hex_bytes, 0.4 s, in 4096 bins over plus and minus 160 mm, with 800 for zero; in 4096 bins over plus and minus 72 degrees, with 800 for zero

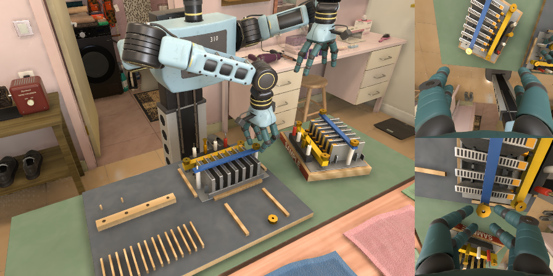R 149 493 703, 7 100 4, -59 0 81, 33, tips 18 -25 130, 19 24 131, -19 18 130, -19 -19 130. L 342 315 875, 0 100 0, -85 0 -53, 112, tips 19 66 131, 19 -66 131, -19 -66 131, -19 66 131. Base. Camera 607, -2 56 83, 100 3 0

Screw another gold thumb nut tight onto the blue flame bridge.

7F17FD7FE800800800BA38028237F48007F88028008107FE8007F47FC8007F6802800800800000800800800800800800800800800800800800800801801
